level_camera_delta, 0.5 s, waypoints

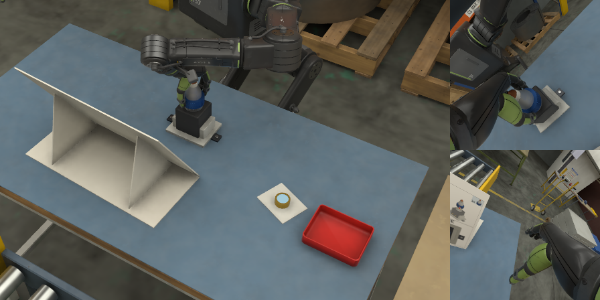R -491 878 1356, 0 100 0, -70 0 -71, 96, tips 15 -12 123, 21 106 124, 4 106 125, -13 107 122, -28 104 102. L -59 1092 1200, -1 100 -1, -68 -1 -73, 52, tips 15 -12 125, 24 -80 125, 6 -78 125, -10 -41 65, -21 -39 59. Base. Camera 2069, 2 73 68, 100 -2 0

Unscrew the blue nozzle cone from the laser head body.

R500500500500500500500 L499500499501445500484t502479497i499511499m500509499r500500494l501499496 B500500500
